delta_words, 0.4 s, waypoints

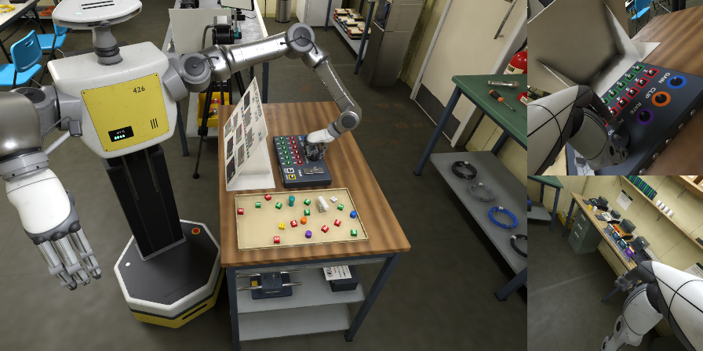R -300 476 312, 0 100 0, 57 0 -82, 104, tips 9 -10 133, 25 112 135, 7 113 135, -11 113 131. L 227 843 1013, 0 100 0, 99 0 -12, 20, tips 14 -22 134, 17 -68 136, 7 -48 67, -11 -46 61. Base. Camera 899, 2 69 73, 100 -3 0

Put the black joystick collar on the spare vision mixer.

R right 0 L down 2 open 2t500501500i500499500r500500500 B500500500
